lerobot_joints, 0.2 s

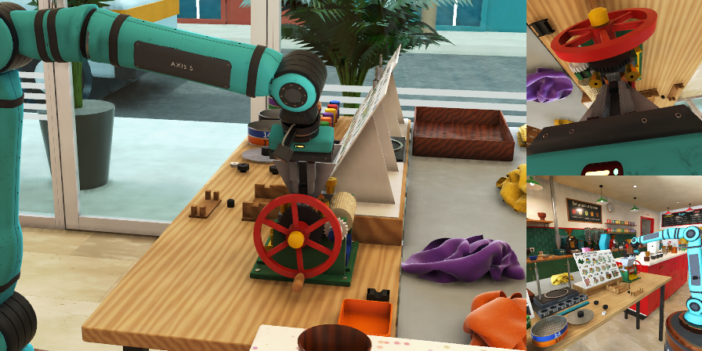R joints 4 2 98 21 80 -95, 684 33 966, 3 36 -93, -100 6 -1, 17. Base. Camera 775 -1351 1414, -11 95 -30, 99 12 1
{"j1.pos": 4.3, "j2.pos": 2.2, "j3.pos": 98.3, "j4.pos": 21.3, "j5.pos": 80.0, "j6.pos": -94.6, "grip.pos": 15, "forward.pos": 0.0, "left.pos": 0.0, "turn_left.pos": 0.0}

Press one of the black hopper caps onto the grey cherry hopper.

{"j1.pos": 4.1, "j2.pos": 2.2, "j3.pos": 98.3, "j4.pos": 21.0, "j5.pos": 79.9, "j6.pos": -94.0, "grip.pos": 0, "forward.pos": 0.0, "left.pos": 0.0, "turn_left.pos": 0.0}
